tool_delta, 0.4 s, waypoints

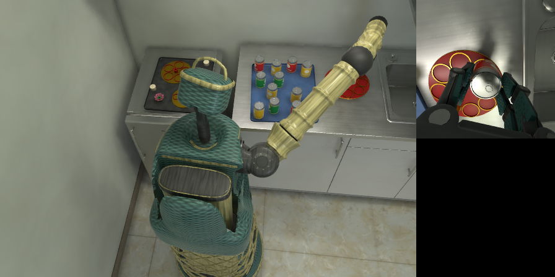R 711 1479 1427, 0 100 0, 85 0 -53, 51. Base. Camera 1602, -6 83 55, 100 8 0

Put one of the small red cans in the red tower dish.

R493495511500500500490 B500500500
